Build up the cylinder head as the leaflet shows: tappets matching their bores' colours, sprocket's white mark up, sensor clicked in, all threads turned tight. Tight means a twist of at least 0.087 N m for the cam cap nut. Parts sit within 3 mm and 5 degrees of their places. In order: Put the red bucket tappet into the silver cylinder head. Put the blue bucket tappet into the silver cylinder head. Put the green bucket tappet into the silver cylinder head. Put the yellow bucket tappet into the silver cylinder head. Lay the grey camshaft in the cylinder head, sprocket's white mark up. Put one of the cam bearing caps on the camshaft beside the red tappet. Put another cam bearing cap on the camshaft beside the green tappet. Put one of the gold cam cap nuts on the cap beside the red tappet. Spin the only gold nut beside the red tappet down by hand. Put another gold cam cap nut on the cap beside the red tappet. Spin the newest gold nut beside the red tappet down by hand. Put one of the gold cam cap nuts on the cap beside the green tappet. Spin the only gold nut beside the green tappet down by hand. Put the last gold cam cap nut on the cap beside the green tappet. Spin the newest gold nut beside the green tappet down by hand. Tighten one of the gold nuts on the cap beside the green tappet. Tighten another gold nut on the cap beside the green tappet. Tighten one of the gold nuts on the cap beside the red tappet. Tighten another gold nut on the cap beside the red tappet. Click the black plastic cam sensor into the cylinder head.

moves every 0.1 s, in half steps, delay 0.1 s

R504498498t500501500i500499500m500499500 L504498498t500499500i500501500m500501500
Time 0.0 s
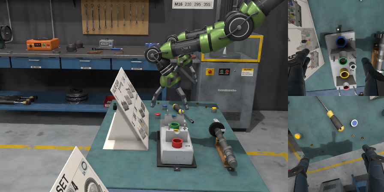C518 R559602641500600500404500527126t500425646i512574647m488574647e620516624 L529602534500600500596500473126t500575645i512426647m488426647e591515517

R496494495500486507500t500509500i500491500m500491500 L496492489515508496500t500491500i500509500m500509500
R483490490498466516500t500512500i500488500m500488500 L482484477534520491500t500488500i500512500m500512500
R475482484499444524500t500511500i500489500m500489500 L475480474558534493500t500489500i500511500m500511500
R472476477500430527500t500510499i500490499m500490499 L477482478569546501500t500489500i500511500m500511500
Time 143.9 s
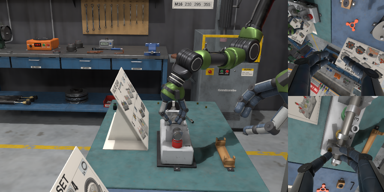C518 R529602492509600502596491526018t500482645i512517647m488517647e609542549 L555554383440572535497542409036t500527645i512474646m488474646e627550444

R499502512502618501500
R506502512502612501500
R510500510503580500500
hold
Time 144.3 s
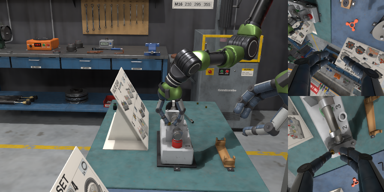C518 R527602493508600495591491460020t500480646i512517647m488517647e606539544 L555554383440572535497542409036t500527645i512474646m488474646e627550444

Rt500503500
Rt500504500
R504500501
R504500501500508500500t500505499
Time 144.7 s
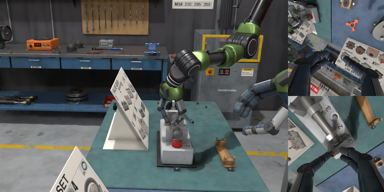C518 R528602494507600495583491444021t500479646i512517647m488517647e604537543 L555554383440572536497542409036t500527645i512474646m488474646e627550444

R509500494500540500500
R514500491500570500500t500506498
R521500495500564500500
R522500507500532500500t500507498
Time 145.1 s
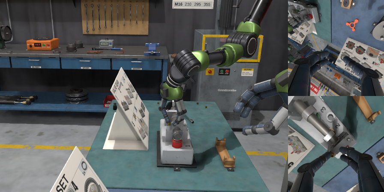C518 R528602493506600494571491430021t500479647i512517647m488517647e603535541 L555554384440572535497542409036t500527645i512474646m488474646e627550444

R504500518500474500500t500507498
R482498524500428500500
R466498512500398500500t500499500
R466498495500388500500t500497501
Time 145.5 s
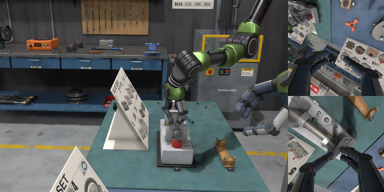C518 R529602495507600494573491432015t500486645i512517647m488517647e604537542 L555554383440572536497542409036t500527645i512474646m488474646e627550444

R482498477499384502500t500496501
R503498470499384502500
R528498476499384502500
R540496490499392502500
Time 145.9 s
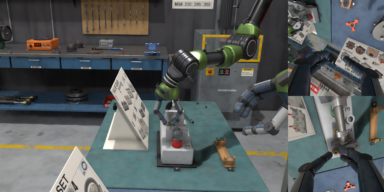C518 R525602492510600500599490494018t500482645i512517647m488517647e605539545 L555554383440572535497542409036t500527645i512474646m488474646e627550444

R532498511499424502500
R513498522499468502500
R494500518497526500500
R487500508498574499500
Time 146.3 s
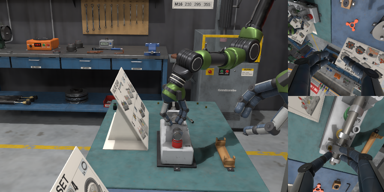C518 R530602492508600504590491542018t500482645i512517647m488517647e610543550 L555554383440572535497542409036t500527645i512474646m488474646e627550444

R485500504500604500500
R490502507501616498500
R498500509502618501500
R507500510503618500500
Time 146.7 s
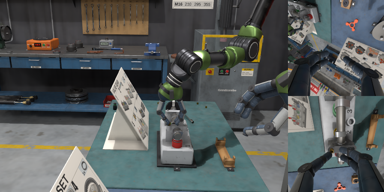C518 R528602492509600498599491493019t500482645i512517647m488517647e607541547 L555554383440572536497542409036t500527645i512474646m488474646e627550444

R515500503503616500500t500501500
R520500497503610500500
R524500498503578500500t500504499
R524500508501534498500t500506499
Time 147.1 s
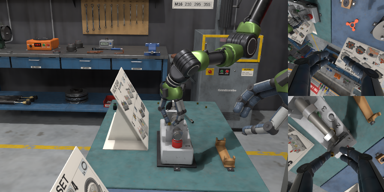C518 R528602493506600493572491431022t500478646i512517647m488517647e603536541 L555554384440572535497542409036t500527645i512474646m488474646e627550444

R504500518500474500500
R482500524500428500500t500504499
R466498512500398500500t500500499
R465498494500388500500t500499500
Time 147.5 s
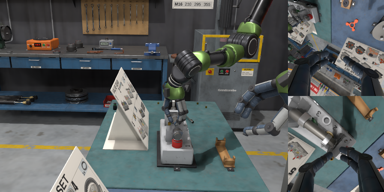C518 R530602495507600494573491432017t500484645i512517647m488517647e604537543 L555554383440572536497542409036t500527645i512474646m488474646e627550444

R481498476499384502500
R504498468499384502500t500499501
R528498476499384502500
R543496489498392503500
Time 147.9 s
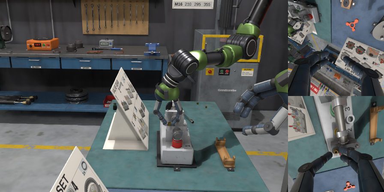C518 R525602492510600500599490494018t500483645i512517647m488517647e605539545 L555554383440572535497542409036t500527645i512474646m488474646e627550444

R534498501498424503500
hold
R506498502
hold
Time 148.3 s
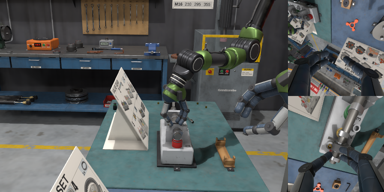C518 R531602491507600504590492543018t500482646i512517647m488517647e610543550 L555553383440572535497542409036t500527645i512474646m488474646e627550444

hold
hold
R503498502
R505500504
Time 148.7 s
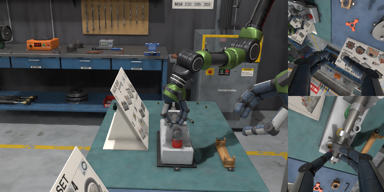C518 R531602490508600504590492543018t500482646i512517647m488517647e610543550 L555554383440572536497542409036t500527645i512474646m488474646e627550444

R505500504
hold
hold
R495476521498508499500
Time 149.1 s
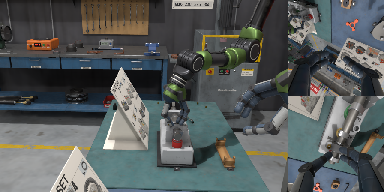C518 R531602491508600504590492543018t500482646i512517647m488517647e611543550 L555554383440572535497542409036t500527645i512474646m488474646e627550444

R485456544498520496500
R473450580496538495500
R468460608493552492500
R465472628493562492500
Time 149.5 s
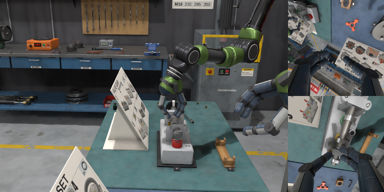C518 R528596499510599501595490530018t500482646i512517647m488517647e610544552 L555554383440572536497542409036t500527645i512474646m488474646e627550444

R469480636493566492500
R475484638493568492500
R482488639493568492500
R487492639492570494500
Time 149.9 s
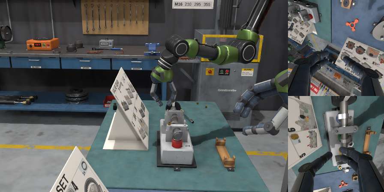C518 R522593522513599491599486491018t500482646i512517647m488517647e610546561 L555554383440572536497542409036t500527645i512474646m488474646e627550444

R494494640494570495500
R501500643494572495500
R508502640495572496500
R515508641496572495500
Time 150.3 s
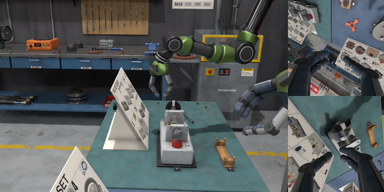C518 R521592546510598480586481452018t500482646i512517647m488517647e612548569 L555554383440572536497542409036t500527645i512474646m488474646e627550444

R523512637496572495500
R532516635496572495500
R540520634499572494500
R548524630499572494500
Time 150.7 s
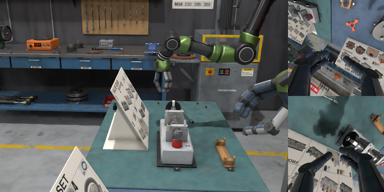C518 R524594570503597474556477420018t500482646i512517647m488517647e617550575 L555554383440572536497542409036t500527645i512474646m488474646e627550443

R555528625500572493500
R564532619500572493500
R569534615503570492500
R578538610503570492500
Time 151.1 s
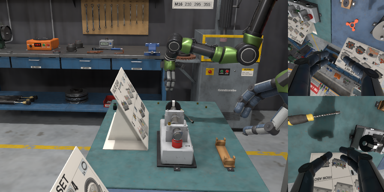C518 R533599592495597474516475404018t500482646i512517647m488517647e623552580 L555554383440572536497542409036t500527645i512474646m488474646e627550443

R584540605504568491500
R589542598504568491500
R594544592506566489500
R600546584507566490500
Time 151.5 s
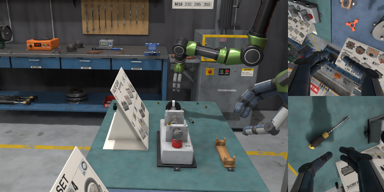C518 R547606610490597479474477406018t500482646i512517647m488517647e631553582 L555554383440572536497542409036t500527645i512474646m488474646e627550443

R605546577508564489500
R611546569510564487500
R614546562511562486500
R620548553511562486500
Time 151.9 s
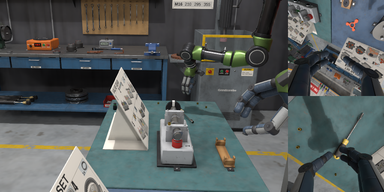C518 R566614624490599488439484423018t500482646i512517647m488517647e638554581 L555554383440572535497542409036t500527645i512474646m488474646e627550443

R620548546511560486500
R616548538511556486500
R607550530509550484500
R581552518507538488500
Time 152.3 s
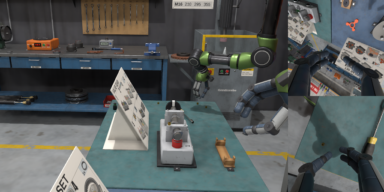C518 R586623632495600496414494449018t500482646i512517647m488517647e645555579 L555554383440572535497542409036t500527645i512474646m488474646e627550443

R554554510506524492500
R526538505
hold
hold
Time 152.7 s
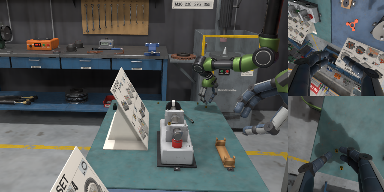C518 R595631634500600500408500462018t500482646i512517647m488517647e647555578 L555554383440572535497542409036t500527645i512474646m488474646e627550443

R502500501500500500500
hold
R500502500
R500518500500504500500
R500534500500506500500
R500542500
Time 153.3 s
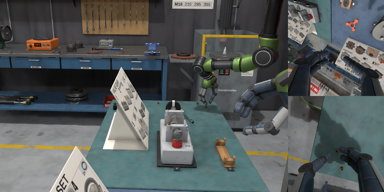C518 R595632634500600500407500462018t500482646i512517647m488517647e646555578 L555554383440572535497542409036t500527645i512474646m488474646e627550443

R502536501
R502522501
R502510501
hold
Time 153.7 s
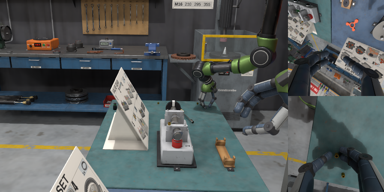C518 R595639634500600500407500464018t500482646i512517647m488517647e644555579 L555554383440572535497542409036t500527645i512474646m488474646e627550443

Rt500499500
hold
Rt500505500i500496500m500495500
Ri500495500
Ri500495500m500495500
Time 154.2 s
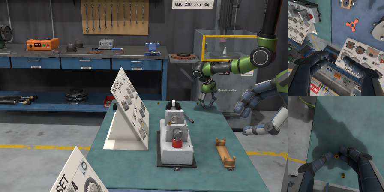C518 R595639634500600500407500464017t500482646i512516647m488517647e644555579 L555554383440572535497542409036t500527645i512474646m488474646e627550443

Rt500505500i500495500m500494500
Rt500505500i500495500m500495500
Rt500505500i500495500m500495500
Rt500501500i500495500m500499500
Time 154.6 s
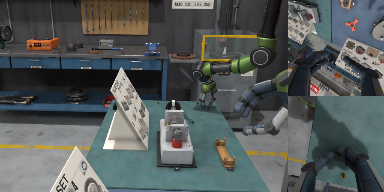C518 R595639634500600500407500464005t500488646i512510647m488511647e644555579 L555554383440572535497542409036t500527645i512474646m488474646e627550443

Rt500502499i500499499m500497499
Rt500505498i500498499m500495498
Rt500506498
Rt500506498i500498499m500495498
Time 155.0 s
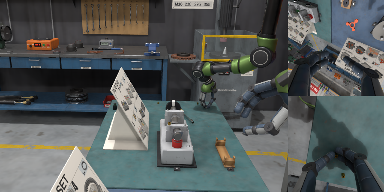C518 R595639634500600500407500464002t500489646i512507646m488510647e644555579 L555554383440572535497542409036t500527645i512474646m488474646e627550443

hold
hold
R496484499499498502500
R484466498498492503500
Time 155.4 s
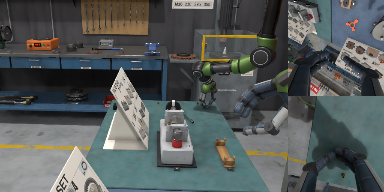C518 R595639634500600500407500464000t500491645i512505645m488510647e644555579 L555554383440572535497542409036t500527645i512474646m488474646e627550443

R452448492495478506500
R423442483492464511500
R399440472489452514500
R391442462490446517500t500503499m500493498
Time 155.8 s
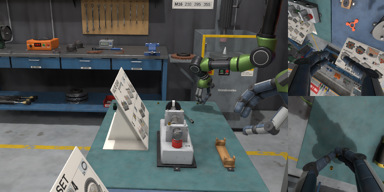C518 R586630632496600497413495451000t500491645i512505645m488511647e644555579 L555554383440572535497542409036t500527645i512474646m488474646e627550443

R388442452490442517500
R392444445491438516500
R395442437491438516500
R399444431491436516500
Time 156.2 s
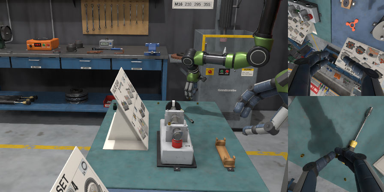C518 R566620623490599488436484425000t500491645i512505645m488511647e640554581 L555554383440572535497542409036t500527645i512474646m488474646e627550443

R404444424492436514500
R409444418493434512500
R417446411493432512500
R421446405495432514500
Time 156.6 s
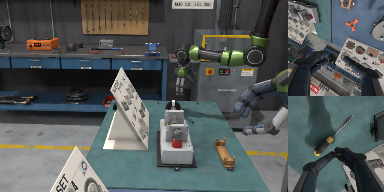C518 R549610609489597480472477407000t500491645i512505645m488511647e634554581 L555554383440572535497542409036t500527645i512474646m488474646e627550443

R429448398496430512500
R435450392497428510500
R444452387498428509500
R450454383500426510500
